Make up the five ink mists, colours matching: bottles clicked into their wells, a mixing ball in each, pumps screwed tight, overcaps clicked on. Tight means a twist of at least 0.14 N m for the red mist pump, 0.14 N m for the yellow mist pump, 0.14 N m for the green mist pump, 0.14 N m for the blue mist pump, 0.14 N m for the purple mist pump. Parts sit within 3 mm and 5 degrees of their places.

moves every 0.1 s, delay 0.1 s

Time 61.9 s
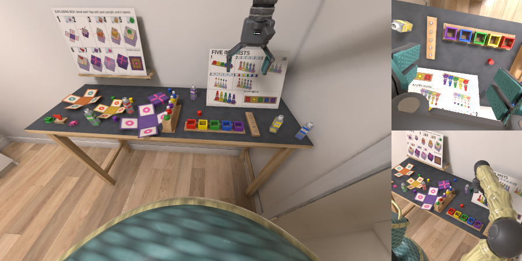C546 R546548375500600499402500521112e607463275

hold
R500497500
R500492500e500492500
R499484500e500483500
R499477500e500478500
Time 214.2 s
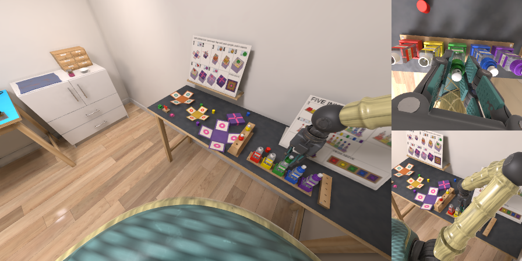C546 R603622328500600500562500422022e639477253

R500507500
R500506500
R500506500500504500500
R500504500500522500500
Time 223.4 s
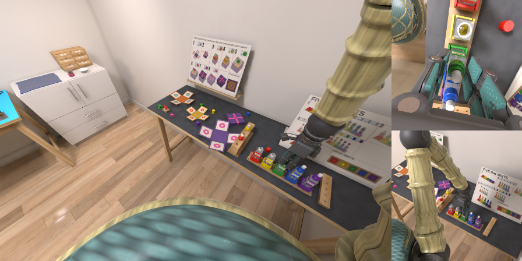C546 R603626328500600500571500571034e551464298

hold
hold
hold
hold
R500500500500477500500
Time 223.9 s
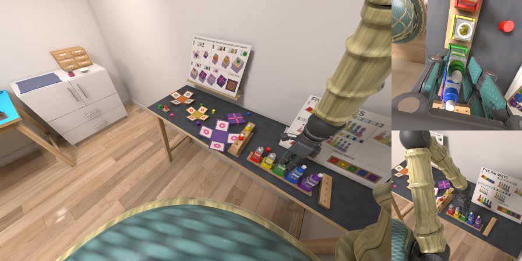C546 R603626328500600500571500571034e551464298

R500499500500454500500
R501499499500445500500
R500498500500444500500
R499498501500444499500
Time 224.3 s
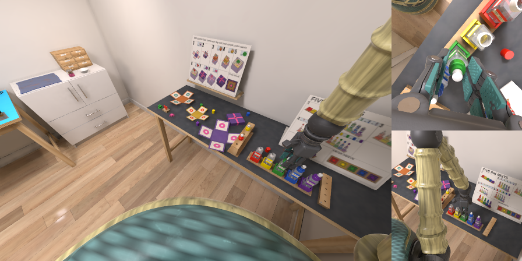C546 R603626328500600500514500599034e562461293

R500499501500445499500
R500499500500445500500
R500500500500445500500
R499500500500445500500
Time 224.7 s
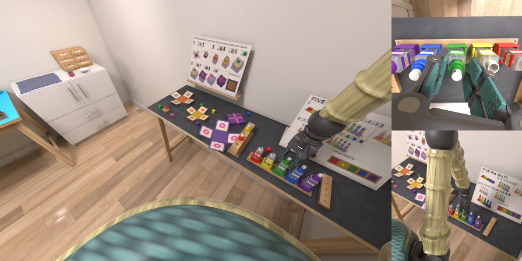C546 R603626328500600500436500577034e576458286

R499500500500445500500
R500499500500445500500
R500500499500445499500
R499500500500445499500
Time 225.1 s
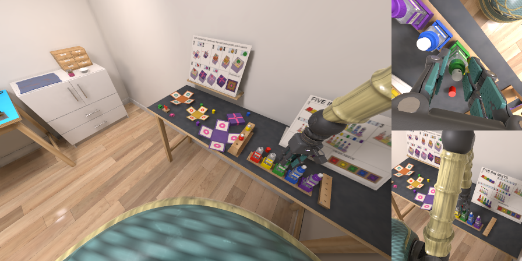C546 R603626328500600500400500505034e590458279

R499500500500445500500
R500500500500445500500
R501500499500445500500
R499499500500445499500
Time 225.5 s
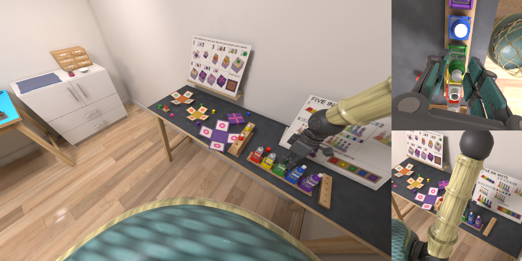C546 R603626328500600500429500430034e605461272

R499499500500445499500
R499500500500445500500e548521479
R500501500500447500500
R501501500500457500500
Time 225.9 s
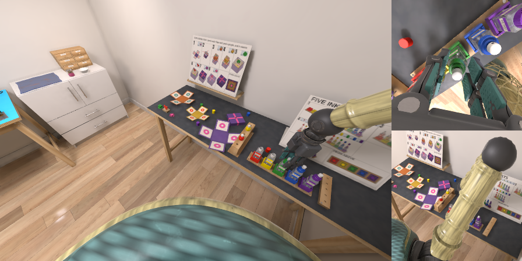C546 R603626328500600500503500400034e623468264

R499500500500469500500
R498499500500483500500
hold
R500500500
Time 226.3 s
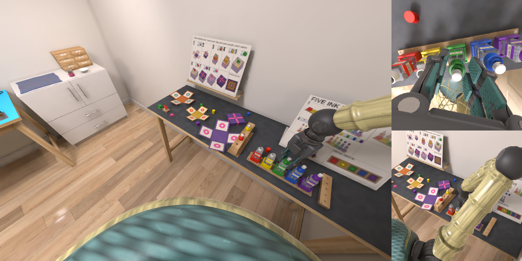C546 R603626328500600500541500409034e635474259

R500500500500501500466
hold
hold
hold
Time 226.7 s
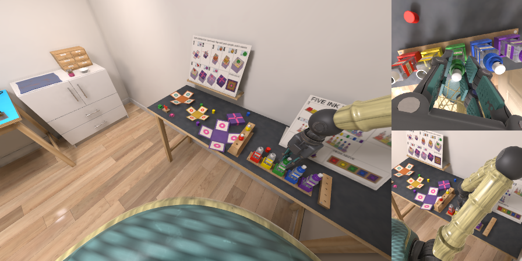C546 R603626328500600500541500409023e635474259

R499500500500504500500e499499502
R499501500500523500500e484490509
R499502500500543500500
R499502500500554500500
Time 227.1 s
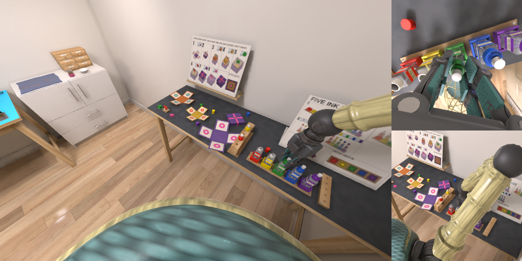C546 R602626328500600500519500402022e632473261

R500503500500556500500
R500503500500556500500
R500503500500557500500
R500503500500557500500
